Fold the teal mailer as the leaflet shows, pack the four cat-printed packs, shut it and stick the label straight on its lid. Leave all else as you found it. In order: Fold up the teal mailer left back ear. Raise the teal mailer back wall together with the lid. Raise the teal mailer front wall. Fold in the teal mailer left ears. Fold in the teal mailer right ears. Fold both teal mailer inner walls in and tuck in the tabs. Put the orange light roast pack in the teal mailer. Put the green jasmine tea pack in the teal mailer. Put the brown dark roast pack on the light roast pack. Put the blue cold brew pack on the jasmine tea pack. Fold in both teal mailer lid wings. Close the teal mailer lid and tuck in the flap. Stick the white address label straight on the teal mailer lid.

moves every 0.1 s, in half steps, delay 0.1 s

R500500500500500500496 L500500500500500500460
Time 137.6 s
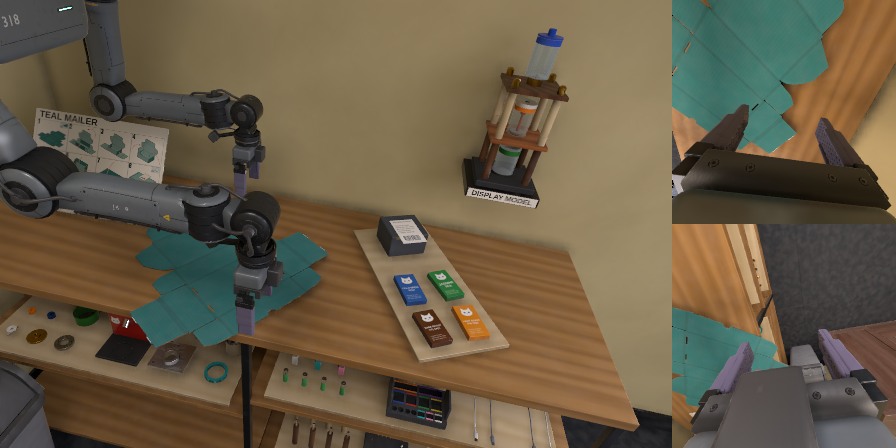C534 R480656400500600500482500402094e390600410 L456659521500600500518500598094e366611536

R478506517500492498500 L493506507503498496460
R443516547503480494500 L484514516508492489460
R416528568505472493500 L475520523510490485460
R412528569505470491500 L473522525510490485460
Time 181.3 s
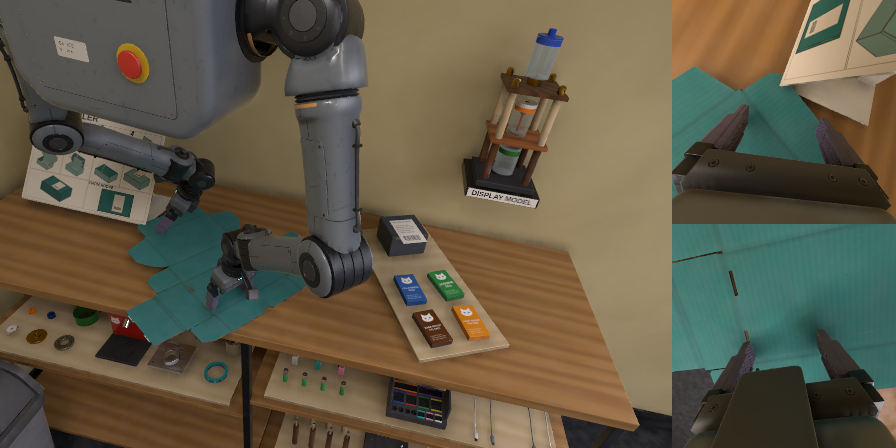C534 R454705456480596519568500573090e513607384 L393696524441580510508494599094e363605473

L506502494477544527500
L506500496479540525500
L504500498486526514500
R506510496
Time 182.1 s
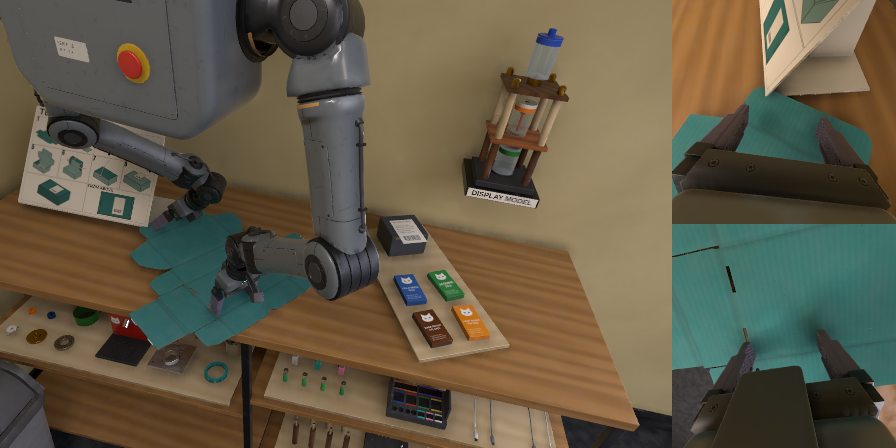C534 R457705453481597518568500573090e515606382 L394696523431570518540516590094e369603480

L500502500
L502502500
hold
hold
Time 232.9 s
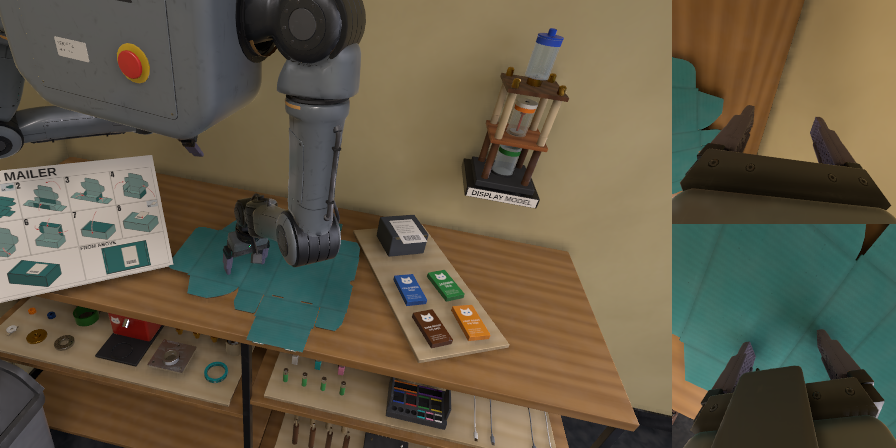C534 R458704488487597520584500554090e501611405 L419639545512577563500436577080e342600455

hold
hold
hold
hold
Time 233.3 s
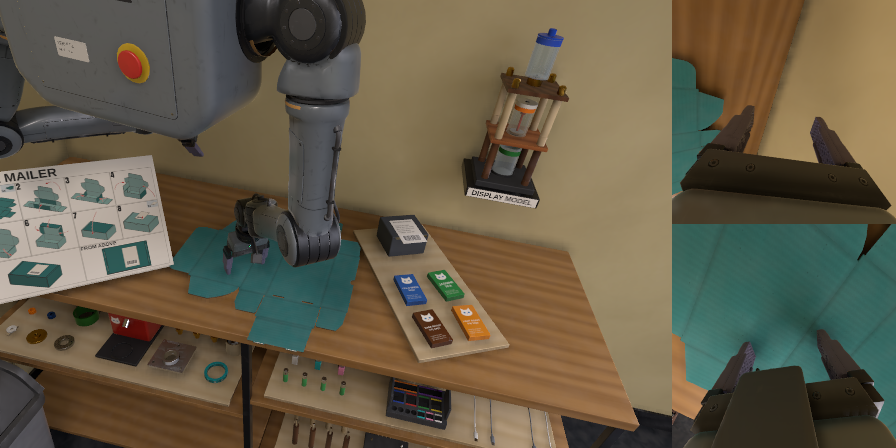C534 R458704488487597520584500554090e501611405 L419639545512577563500436577080e342600455

hold
hold
hold
hold
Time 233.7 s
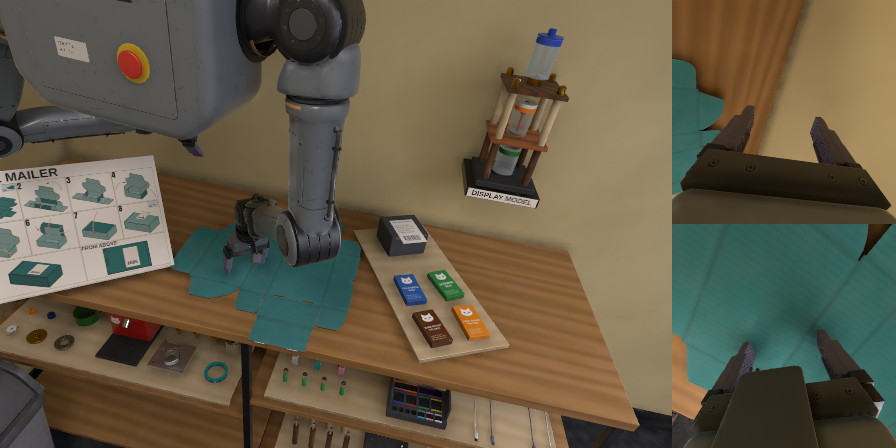C534 R458704488487597520584500554090e501611405 L419639545512577563500436577080e342600455

hold
hold
hold
hold
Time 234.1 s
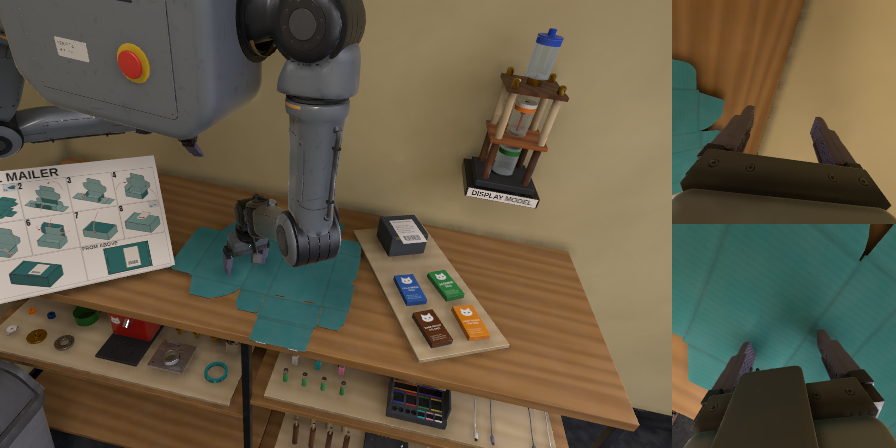C534 R458704488487597520584500554090e501611405 L419639545512577563500436577080e342600455

hold
hold
hold
hold
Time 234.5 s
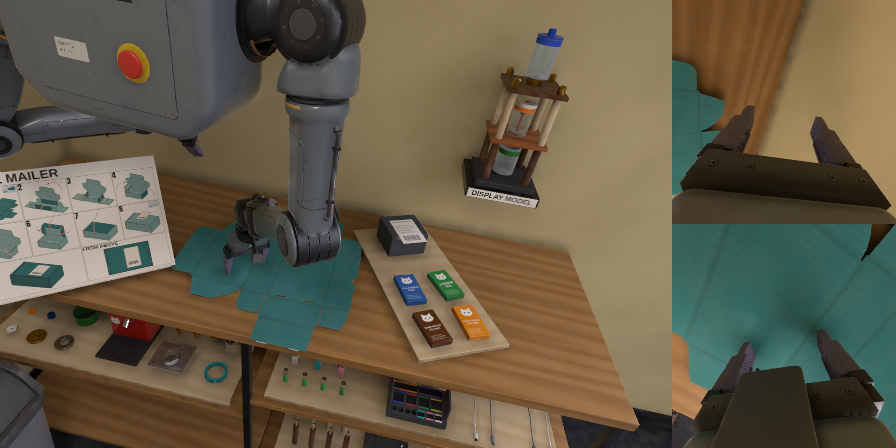C534 R458704488487597520584500554090e501611405 L419639545512577563500436577080e342600455

hold
hold
hold
hold
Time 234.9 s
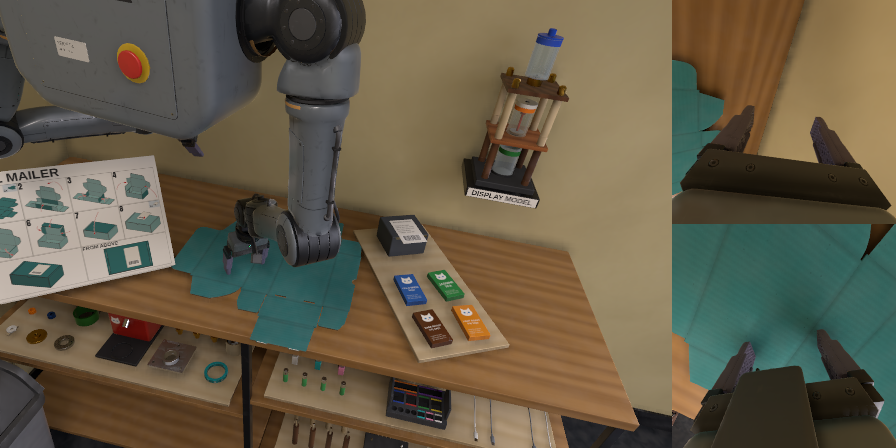C534 R458704488487597520584500554090e501611405 L419639545512577563500436577080e342600455

hold
hold
hold
hold
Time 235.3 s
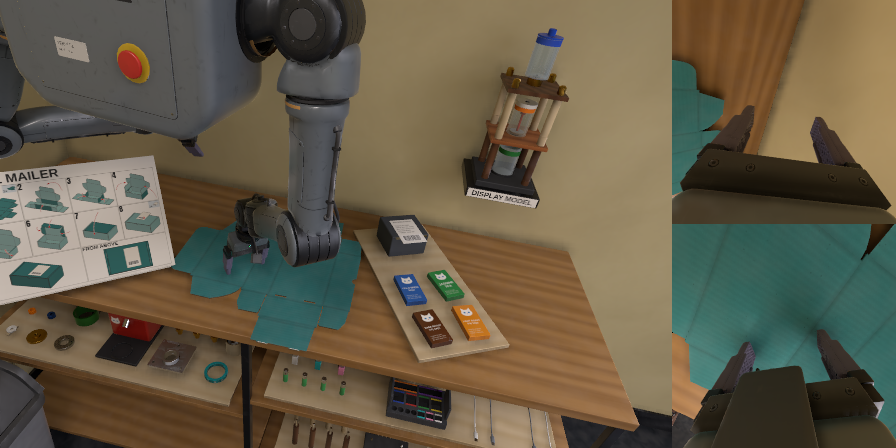C534 R458704488487597520584500554090e501611405 L419639545512577563500436577080e342600455

hold
hold
hold
hold
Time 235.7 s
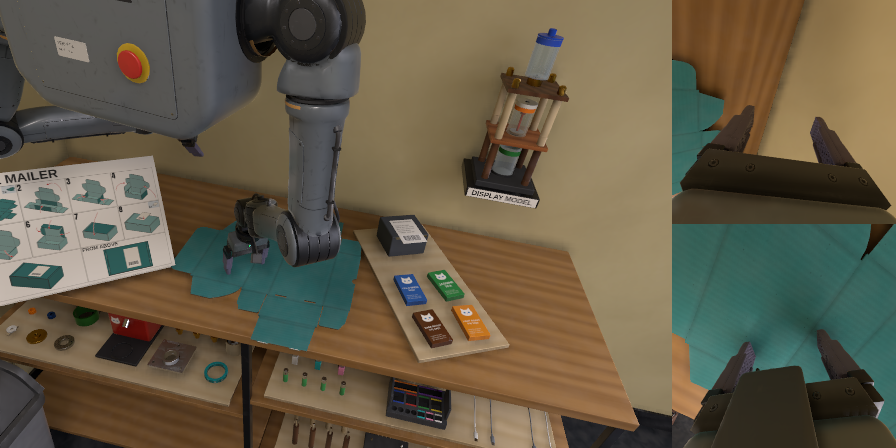C534 R458704488487597520584500554090e501611405 L419639545512577563500436577080e342600455

hold
hold
hold
hold
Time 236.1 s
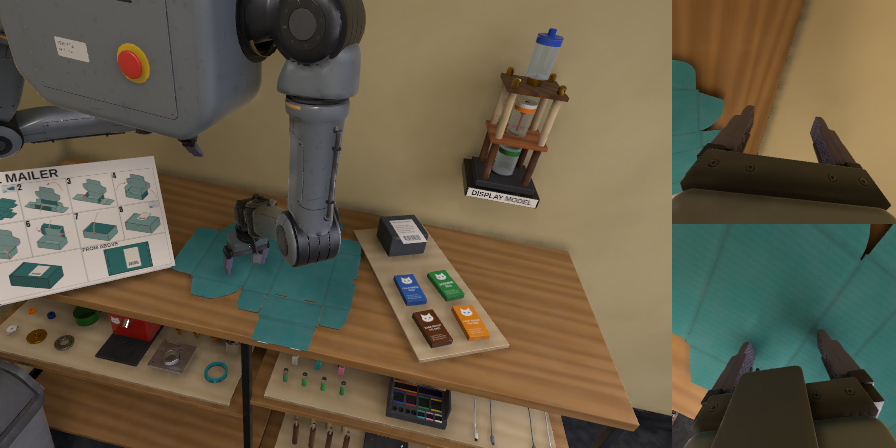C534 R458704488487597520584500554090e501611405 L419639545512577563500436577080e342600455

hold
hold
hold
hold
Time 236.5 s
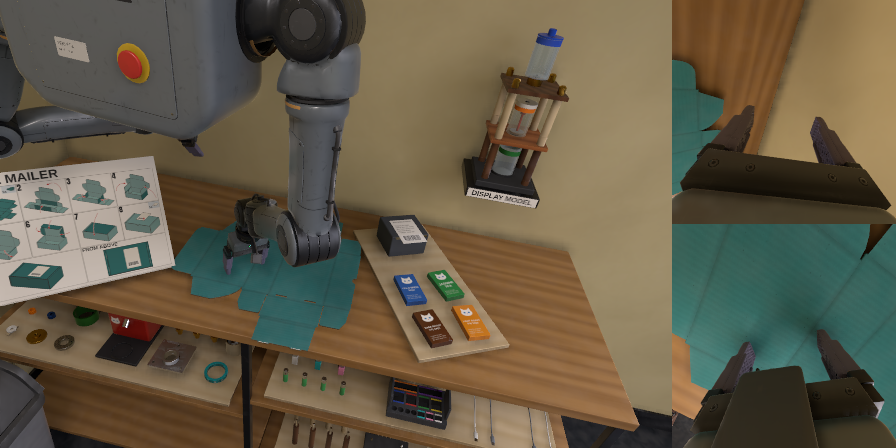C534 R458704488487597520584500554090e501611405 L419639545512577563500436577080e342600455

hold
hold
hold
hold
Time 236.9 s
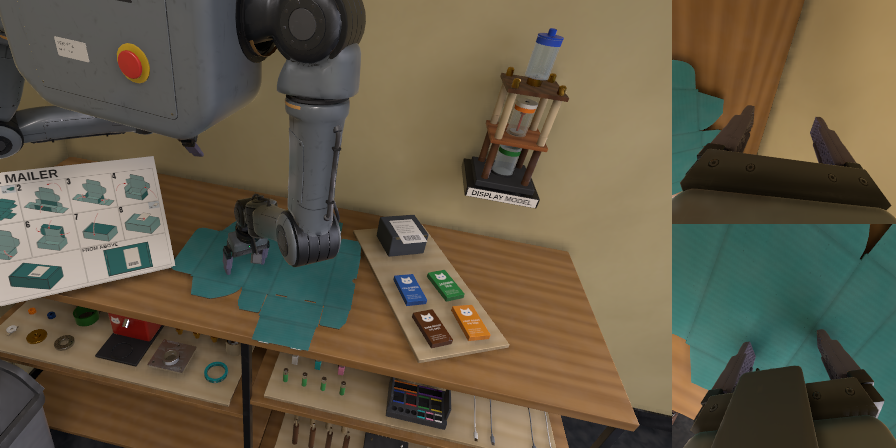C534 R458704488487597520584500554090e501611405 L419639545512577563500436577080e342600455

hold
hold
hold
hold
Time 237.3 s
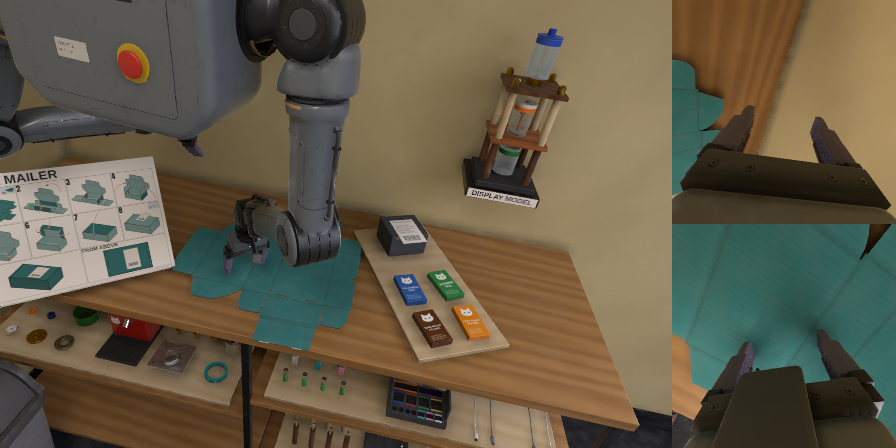C534 R458704488488597520584500554090e501611405 L419639545512577563500436577080e342600455

hold
hold
hold
hold
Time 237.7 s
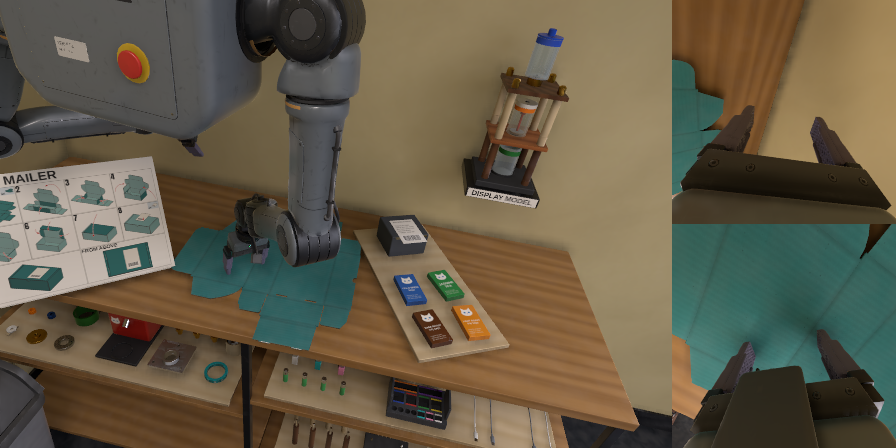C534 R458704488487597520584500554090e501611405 L419639545512577563500436577080e342600455

hold
hold
hold
hold
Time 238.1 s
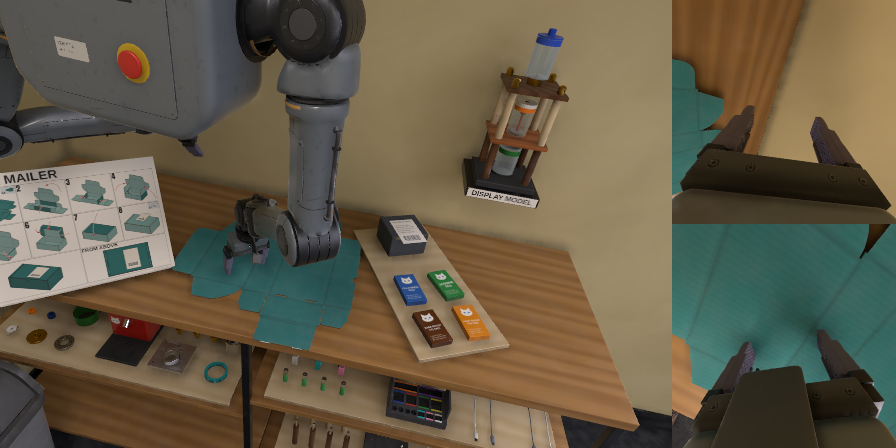C534 R458704488487597520584500554090e501611405 L419639545512577563500436577080e342600455

hold
hold
R500488500
R500468500
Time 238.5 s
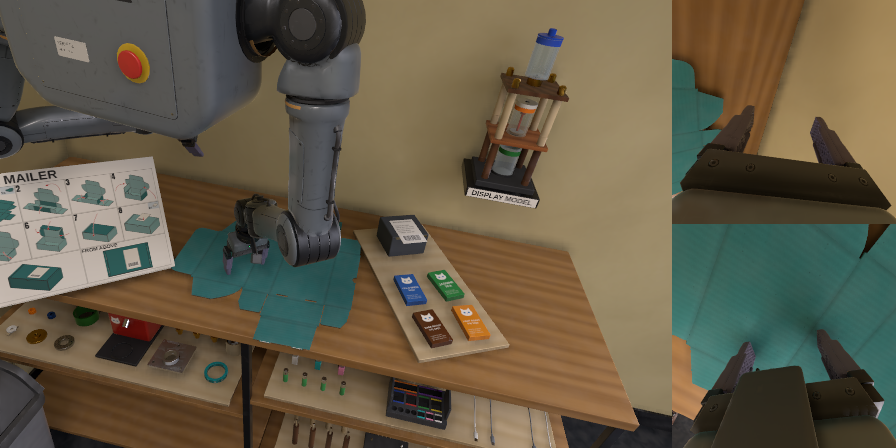C534 R458704488487597520584500554090e501611405 L419639545512577563500436577080e342600455

R500450500
R500438502
R498436502
R498442502
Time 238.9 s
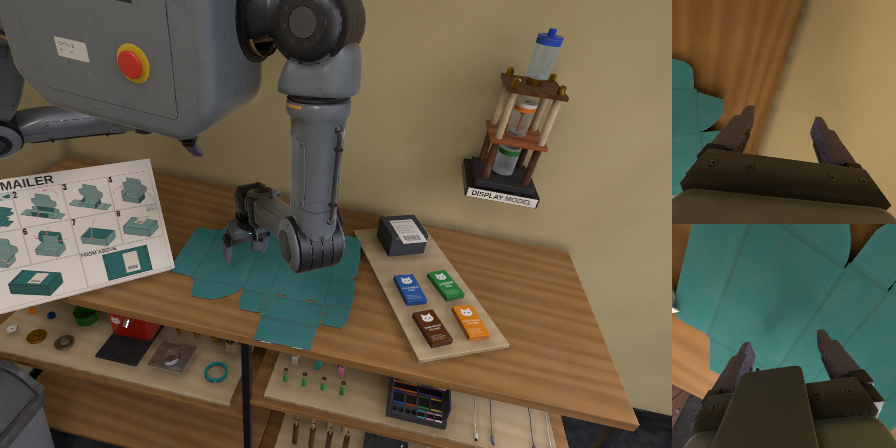C534 R458693488487597520584500554090e503611401 L419639545512577563500436577080e342600455

R500464500
hold
R500500500
hold
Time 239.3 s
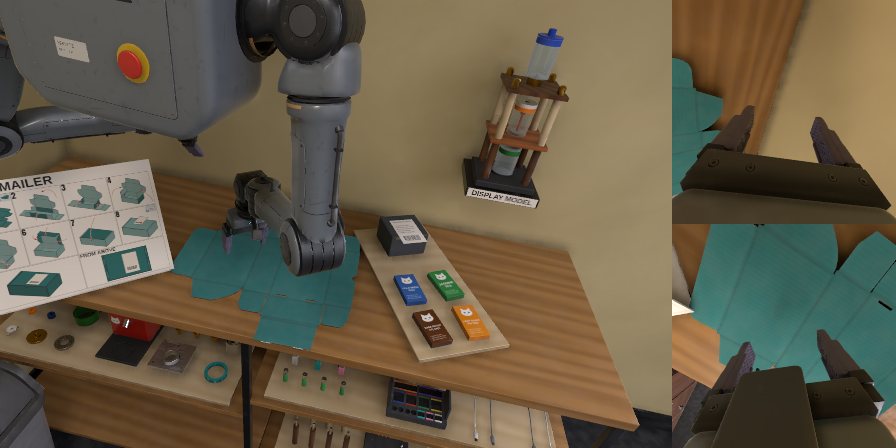C534 R458686488487597520584500554090e503611398 L419639545512577563500436577080e342600455

hold
hold
B504507502
B510518504
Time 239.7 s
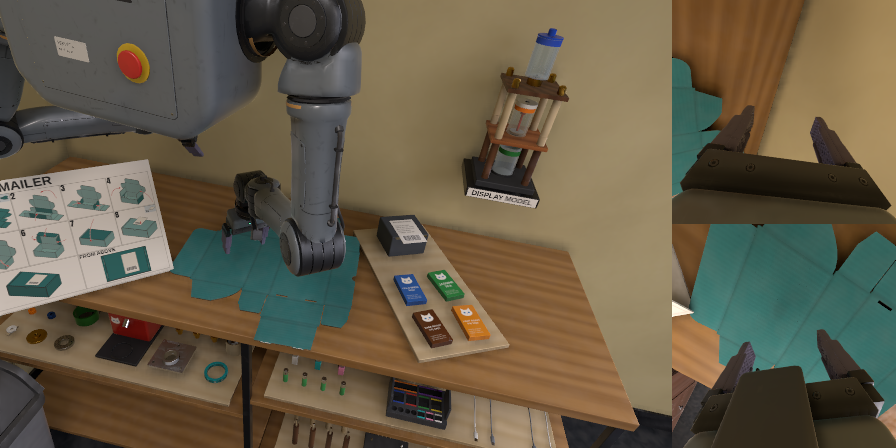C534 R458686488487597520584500554090e503611398 L419639545512577563500437577080e342600455

B517530507
B523540510
B526547512
B528551513
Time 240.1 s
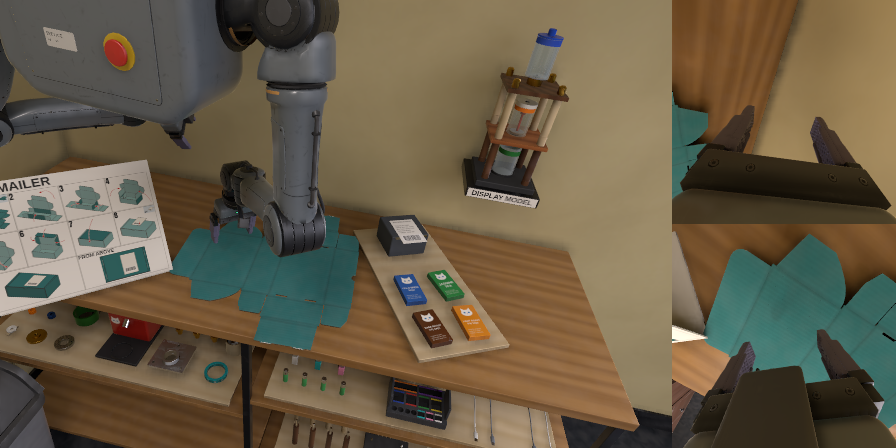C534 R446686501487597520583500556090e495611410 L405639557510577563498436577080e332600464

B529552513
B527549512
B523542510
B518533508
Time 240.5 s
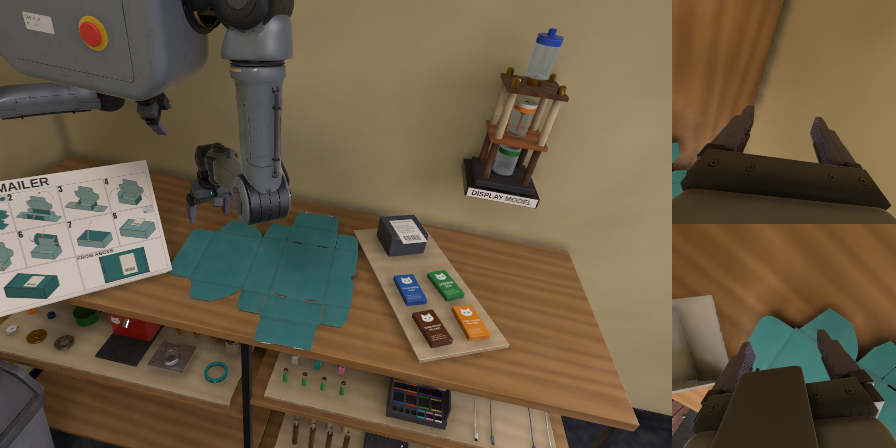C534 R425686521486597519580500559090e478611432 L382639575508577564496436577080e313600479

B513522505
B506510502
hold
hold
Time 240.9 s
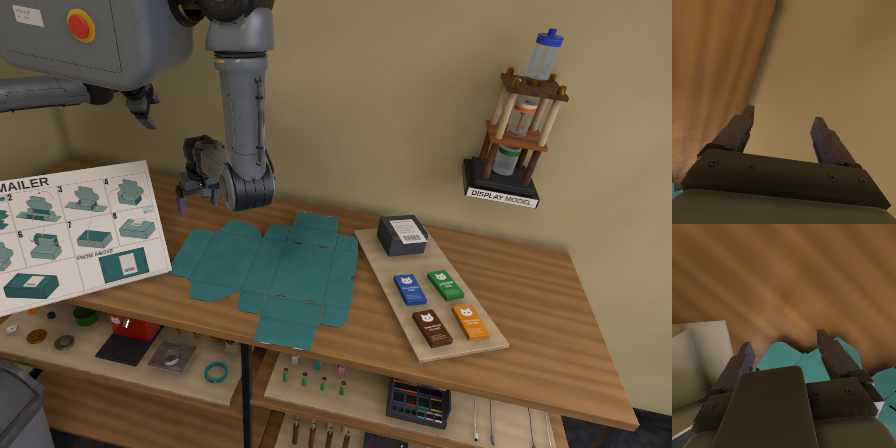C534 R417686528486597519580500560090e469611442 L373639582507577564495436577080e304600485

hold
hold
hold
hold
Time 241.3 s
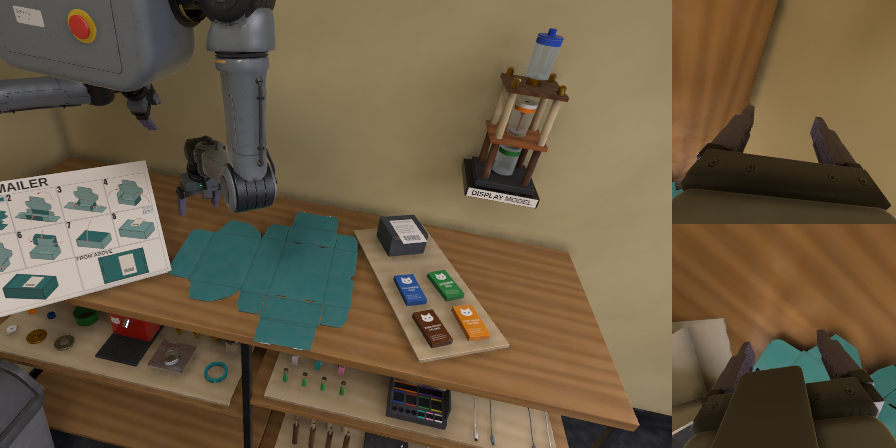C534 R418686527486597519580500560090e470611441 L374639581507577564495436577080e304600485

hold
hold
L490494461500520504490
L480488425502542506500
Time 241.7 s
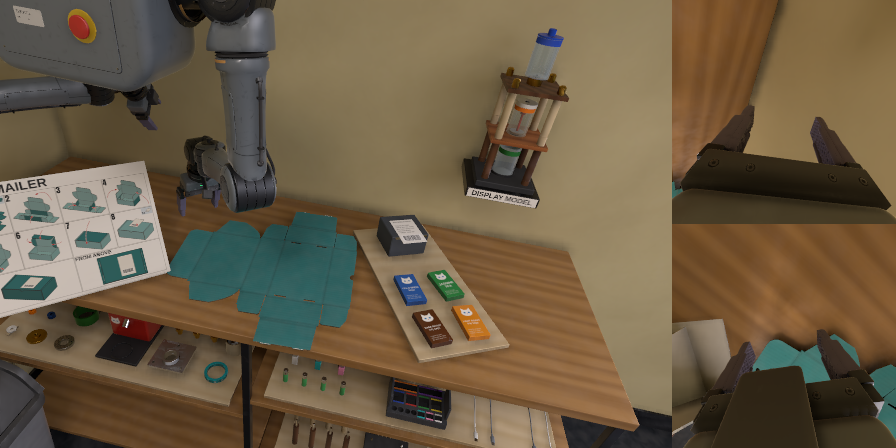C534 R418686527486597519580500560090e470611441 L374639580508577564496436577080e304600485

L473490408504550506500
L474488413504550506500
L478486415504552504500
L478488413506554502500
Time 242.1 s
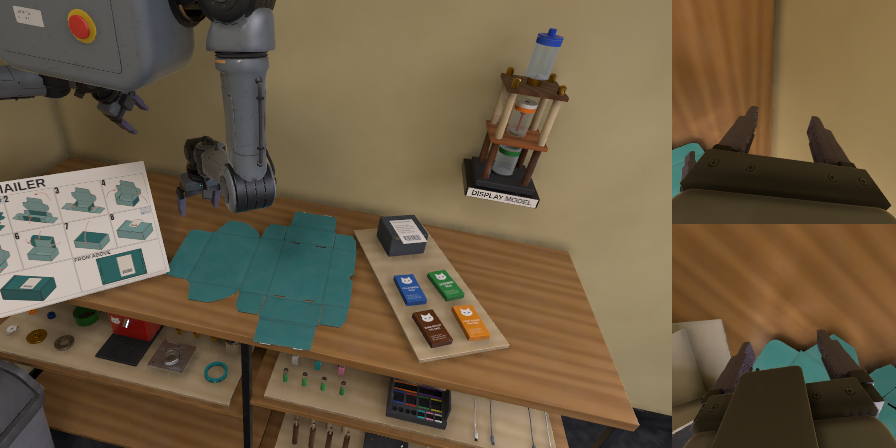C534 R418686527486597519580500560090e469611441 L368636561527576559528435571070e292590466

L477490411508554502500
L479488411512556503500
L480486413514558503500
L480488417516558503500e474418453
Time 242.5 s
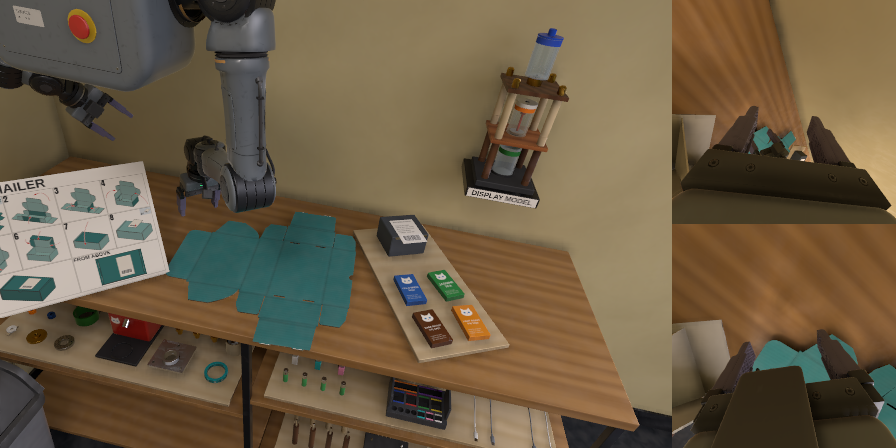C534 R418686527486597519580500560090e469611441 L364633541549573548555432547070e273566460

L482490429516552501500e529482397
L485494439514542501500e564524379
L487494445514538503500e567528401
L483492437518546503500e562522423
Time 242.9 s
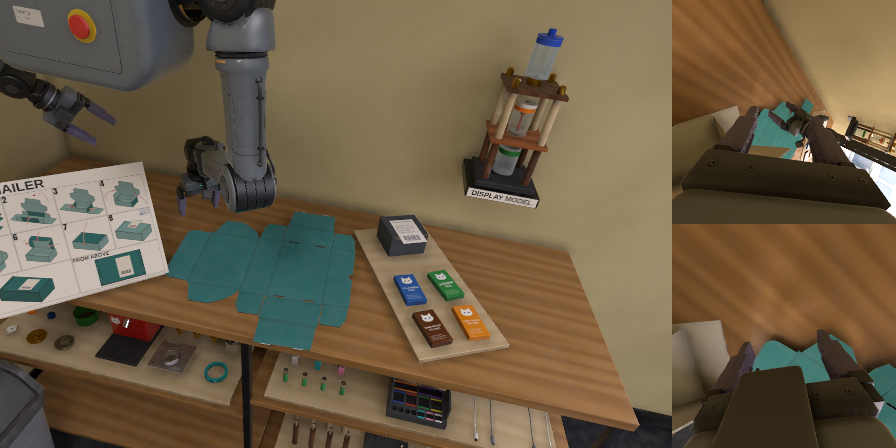C534 R418686527486597519580500560090e469611441 L360631525563569536569429515070e277558442

L478490423524560505500e557518437
L482494417528566505500e542514460
L488498423530568508500e521510487
L503510438532570510500e505522510
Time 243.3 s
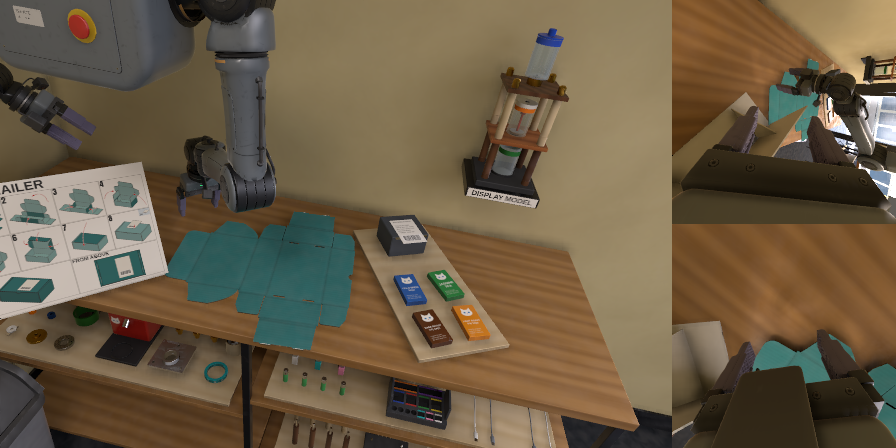C534 R418686527486597519580500560090e470611441 L356629508573567518568433470070e289561428

L520524455532570510500e486530537
L529532473526558509500e475530553
L529530487516540507500e471520557
L518520495506522504500e476510543
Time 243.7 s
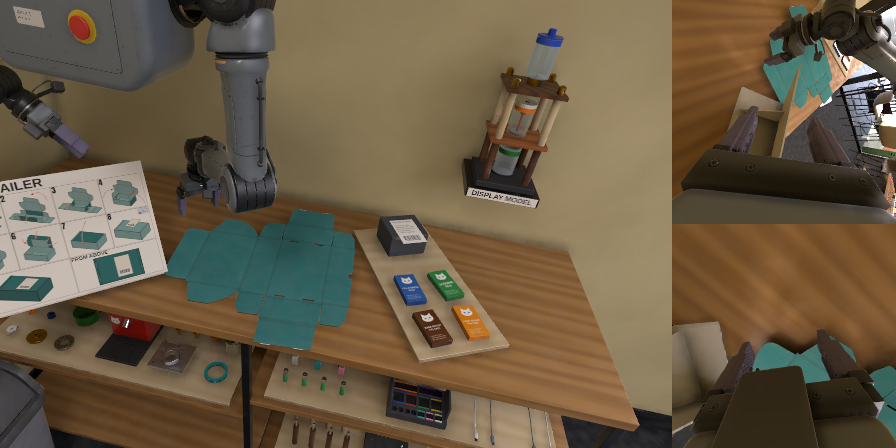C534 R418686527486597519580500560090e470611441 L360634500571570498549449429070e287566433

hold
hold
hold
hold
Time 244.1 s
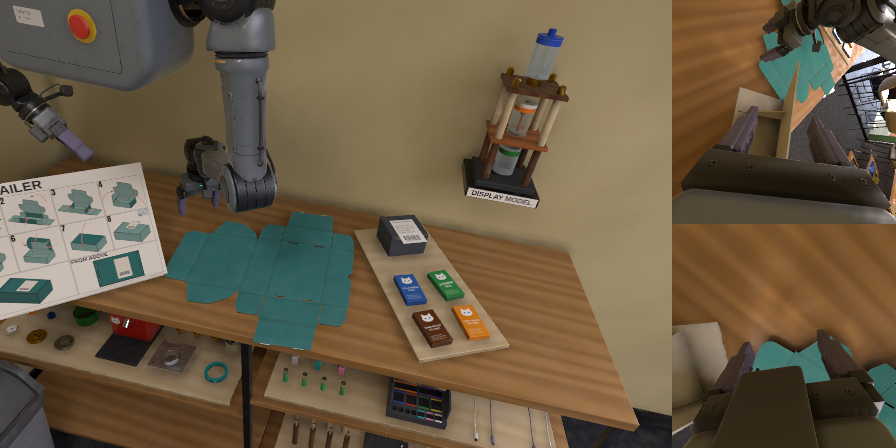C534 R418686527486597519580500560090e470611441 L362636499570571494545450426070e284567439

L502500500
hold
hold
hold
